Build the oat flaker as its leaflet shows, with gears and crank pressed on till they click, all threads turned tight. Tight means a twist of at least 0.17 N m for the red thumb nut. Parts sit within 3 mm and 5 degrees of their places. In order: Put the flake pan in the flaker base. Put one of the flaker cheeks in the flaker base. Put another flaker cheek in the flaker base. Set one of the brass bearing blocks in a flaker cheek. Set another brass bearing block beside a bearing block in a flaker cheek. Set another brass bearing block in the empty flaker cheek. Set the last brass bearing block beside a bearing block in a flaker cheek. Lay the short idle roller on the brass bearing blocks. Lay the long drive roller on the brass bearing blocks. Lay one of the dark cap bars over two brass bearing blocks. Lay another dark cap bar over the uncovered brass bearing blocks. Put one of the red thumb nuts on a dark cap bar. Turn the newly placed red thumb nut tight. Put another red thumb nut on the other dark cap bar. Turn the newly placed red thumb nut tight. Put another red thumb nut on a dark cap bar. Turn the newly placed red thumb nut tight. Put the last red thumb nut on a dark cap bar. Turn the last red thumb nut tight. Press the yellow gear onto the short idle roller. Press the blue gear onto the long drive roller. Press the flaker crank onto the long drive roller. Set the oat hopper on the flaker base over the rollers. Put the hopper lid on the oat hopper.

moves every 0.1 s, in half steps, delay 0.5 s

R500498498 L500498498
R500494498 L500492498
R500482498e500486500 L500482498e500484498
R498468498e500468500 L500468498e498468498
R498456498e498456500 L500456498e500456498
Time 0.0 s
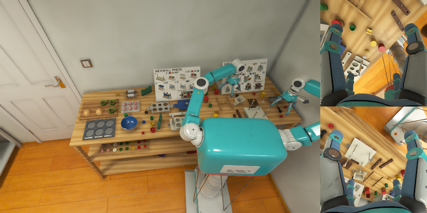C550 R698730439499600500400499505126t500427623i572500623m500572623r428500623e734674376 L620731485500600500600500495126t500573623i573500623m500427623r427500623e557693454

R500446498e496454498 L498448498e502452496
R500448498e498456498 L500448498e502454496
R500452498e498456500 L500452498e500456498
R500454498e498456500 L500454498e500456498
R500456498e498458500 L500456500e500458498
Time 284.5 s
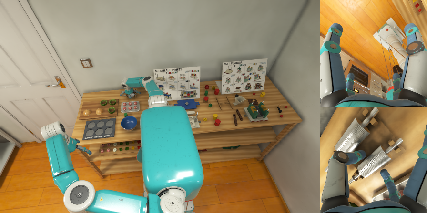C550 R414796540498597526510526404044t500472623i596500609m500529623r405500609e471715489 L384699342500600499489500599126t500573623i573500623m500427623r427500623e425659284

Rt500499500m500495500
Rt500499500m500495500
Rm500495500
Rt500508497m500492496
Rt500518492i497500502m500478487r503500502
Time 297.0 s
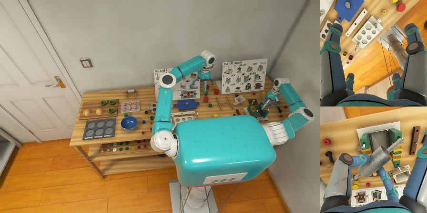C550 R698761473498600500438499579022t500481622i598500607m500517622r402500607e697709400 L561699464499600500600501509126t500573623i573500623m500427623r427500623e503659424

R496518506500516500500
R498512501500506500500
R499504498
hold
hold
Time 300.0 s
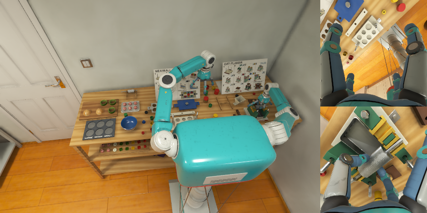C550 R693779482497600501490498600022t500481622i598500607m500517622r402500607e686719410 L560699464499600500600501509126t500573623i573500623m500427623r427500623e502659424

Rt500497500m500502500
Rt500497499m500503499
Rt500493500m500509500
Ri499500501r501500501
Rt500496501
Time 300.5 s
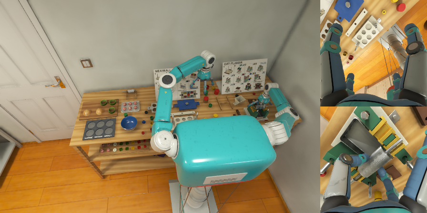C550 R693779482497600502490498599025t500480623i598500607m500518623r402500607e686719409 L560699464499600500600501509126t500573623i573500623m500427623r427500623e503659424

hold
Ri499500501r501500501
hold
hold
hold
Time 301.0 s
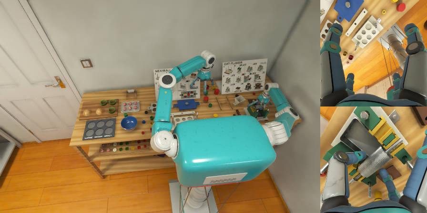C550 R693779482497600501490498600041t500472623i598500607m500526623r402500607e686719410 L560699464499600500600501509126t500573623i573500623m500427623r427500623e503659424

hold
R501494497
R501490497
R499480498
R499466498
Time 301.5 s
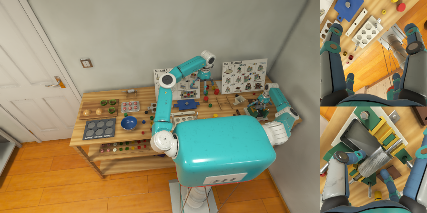C550 R693779482497600501490498600043t500472623i597500608m500528623r403500608e686719410 L560699464499600500600501509126t500573623i573500623m500427623r427500623e503659424

R501460497
R501464497
R499476498
R500486500
R502494499 L499498498
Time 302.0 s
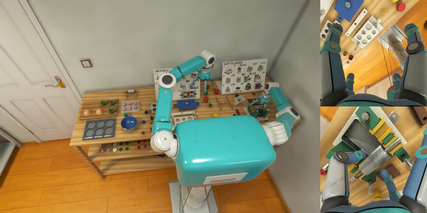C550 R693776482497600501490498600043t500472623i597500608m500528623r403500608e687719409 L560699464499600500600501509126t500573623i573500623m500427623r427500623e503659424

hold
hold
hold
hold
R499498498
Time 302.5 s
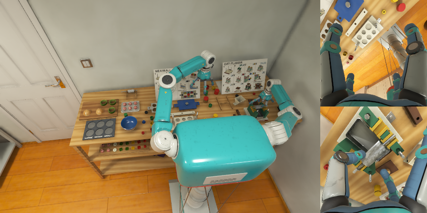C550 R693770482497600501490498599043t500472623i597500608m500528623r403500608e688716409 L560699464499600500600501509126t500573623i573500623m500427623r427500623e503659424

hold
hold
R502492495
R507484489500502500500
R514474474500506500500
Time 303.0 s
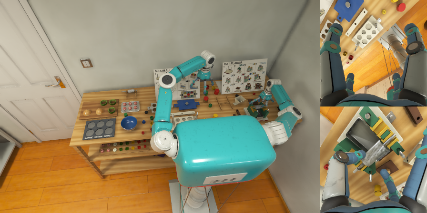C550 R693770482497600501490498599043t500472623i597500608m500528623r403500608e688716409 L560699464499600500600501509126t500573623i573500623m500427623r427500623e502659424

R521470458499508498500
R532468442499512498500
R537468432499516498500e549478436
R540468426499516498500
R540468426499516498500
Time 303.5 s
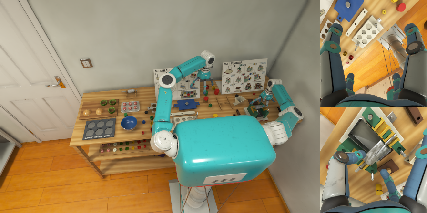C550 R694768481497600501491498600043t500472623i597500608m500528623r403500608e689715408 L560699464499600500600501509126t500573623i573500623m500427623r427500623e502659424

R537470432497516499500
R533474439497514499500
R526482455499510498500
R516488469499506498500
R507492485
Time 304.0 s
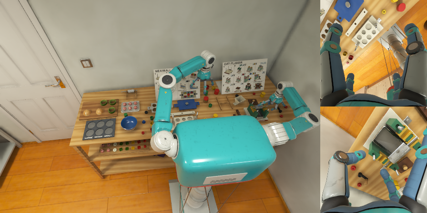C550 R703760464499600501504499600043t500472623i597500608m500528623r403500608e701711392 L560699464499600500600501509126t500573623i573500623m500427623r427500623e502659424

hold
hold
hold
hold
R499498498
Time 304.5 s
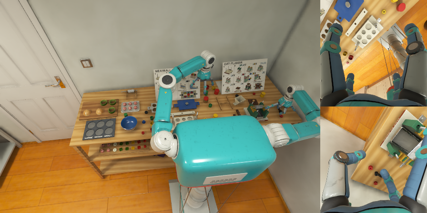C550 R710756451500600500514500599043t500472623i597500608m500528623r403500608e707704379 L560699464499600500600501509126t500573623i573500623m500427623r427500623e502659424

hold
hold
B499500503
B496500510
B491500520
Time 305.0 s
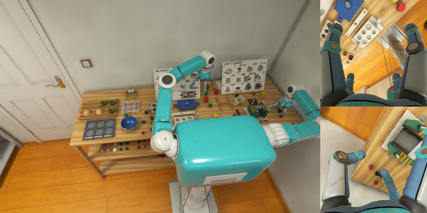C550 R710756451500600500514500599043t500472623i597500608m500528623r403500608e707704378 L560699464499600500600501509126t500573623i573500623m500427623r427500623e502659424

R499496496 B486500529
R499496496 B482501537
B478503546
R498498501 B474503557
L500498498500498500500 B470504570
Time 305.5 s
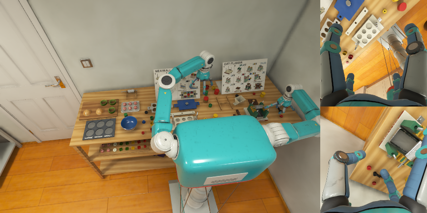C550 R708756453500600499512500599043t500472623i597500608m500528623r403500608e707704380 L558700464499600500599501511126t500573623i573500623m500427623r427500623e502659423

R498496500 L498498498 B468505580
R500498500 B467506592
R498498502 L498498500 B465506603
L496498500 B464506609
B464508609
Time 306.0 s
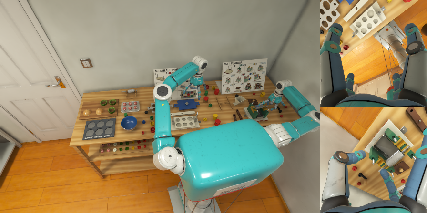C550 R694756462500600500497500600043t500472623i597500608m500528623r403500608e705704389 L545699450499600500597501526126t500573623i573500623m500427623r427500623e495659403

B465510606
B467512603
B469513600
R498498502 B472514596
B475515589
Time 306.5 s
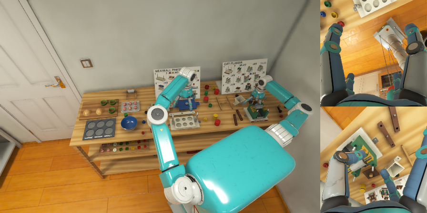C550 R667755474501600500472500596043t500472623i597500608m500528623r403500608e696704405 L525699423499600500587501550126t500573623i573500623m500427623r427500623e489659368

B478517581
R502500501 B481518573
B485519563
R502498501 L501498503 B490520552
R502498501 B495521541
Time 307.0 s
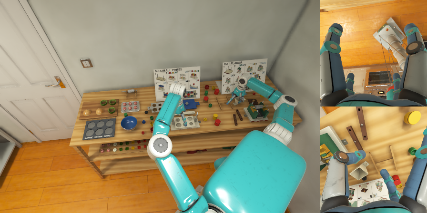C550 R635755479500600500448500585043t500472623i597500608m500528623r403500608e681704421 L512699394499600500571501571126t500573623i573500623m500427623r427500623e492659330

B500522526
R500498500 B506523514
B513523505
L499500502500502500500 B521524496
R502500501 B528524497
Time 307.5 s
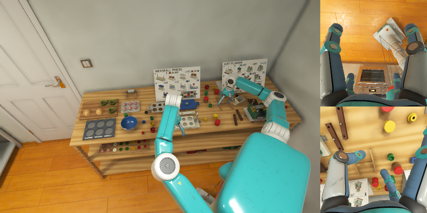C550 R616755480500600500436500576043t500472623i597500608m500528623r403500608e669704430 L506699378499600500559501581126t500573623i573500623m500427623r427500623e497659310

L501498503 B534524503
B540524508
R497498500 B547524512
B552524516
L494500501 B557524520
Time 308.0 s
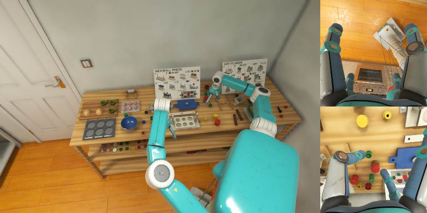C550 R591755486500600500428500570043t500472623i597500608m500528623r403500608e651704441 L493699373499600500552501586126t500573623i573500623m500427623r427500623e492659303

B561524523
B565525525
R497498500 B567525527
B569525528
R499498499 B571526529
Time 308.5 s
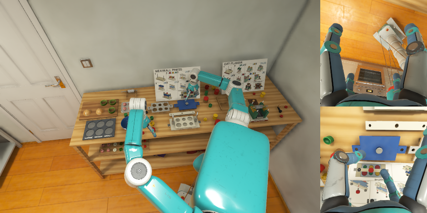C550 R548756498500600500421500561043t500472623i597500608m500528623r403500608e615704458 L463699375499600500541501591126t500573623i573500623m500427623r427500623e472659305

B571526529
B570527529
B569527527
B567528525
B564528523
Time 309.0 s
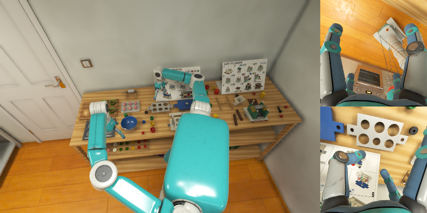C550 R482756506500600500411500546043t500472623i597500608m500528623r403500608e556704478 L420699370499600499525501597126t500573623i573500623m500427623r427500623e441659302

B561529521
B557530518
B552530514
R504496500 B546531510
B540531507
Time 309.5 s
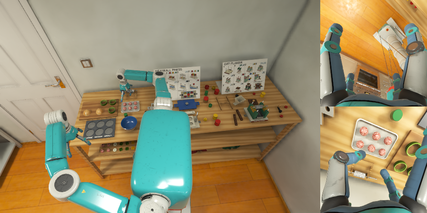C550 R412756502500600500404500529043t500472623i597500608m500528623r403500608e489704489 L376699357500600499506501600126t500573623i573500623m500427623r427500623e409659294

B533532502
B526533497
R507496502 B520533493
B513534489
L507496502 B506534483
